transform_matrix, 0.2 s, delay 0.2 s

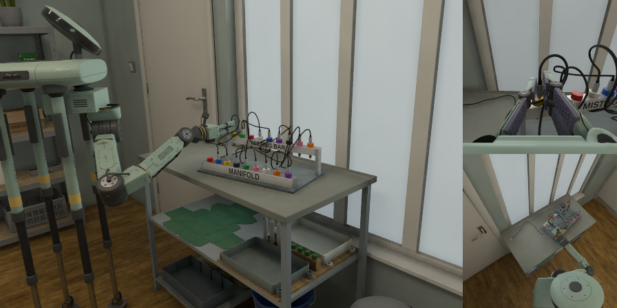R 753 68 971, 80 60 3, 60 -80 2, 11. Base. Camera 706 -1586 1313, 3 96 -27, 100 -4 -4
matrix: -0.042 0.596 0.802 0.753 -0.001 -0.802 0.597 0.068 0.999 0.024 0.034 0.971; gripper: 0.011
base: 0.000 0.000 0.000

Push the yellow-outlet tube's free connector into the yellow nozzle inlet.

matrix: -0.042 0.595 0.803 0.759 -0.001 -0.803 0.595 0.079 0.999 0.024 0.035 0.978; gripper: 0.000
